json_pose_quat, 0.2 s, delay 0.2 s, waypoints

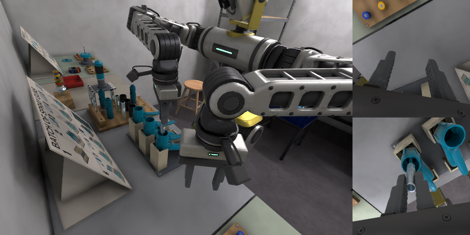R 414 61 194, -2 0 -100, -38 -92 1, 13. L 468 290 184, 0 0 -100, 76 -65 0, 48. Base. Camera 672 426 497, -54 -63 -56, -80 60 8
{"right": {"position": [0.414, 0.061, 0.194], "rotation": [0.001, 0.981, -0.195, -0.011], "gripper": 0.013}, "left": {"position": [0.468, 0.290, 0.184], "rotation": [0.000, 0.908, 0.420, -0.001], "gripper": 0.048}, "base": [0.000, 0.000, 0.000]}

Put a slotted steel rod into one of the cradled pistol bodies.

{"right": {"position": [0.414, 0.061, 0.178], "rotation": [0.001, 0.981, -0.193, -0.003], "gripper": 0.007}, "left": {"position": [0.469, 0.290, 0.185]}, "base": [-0.001, 0.000, 0.000]}
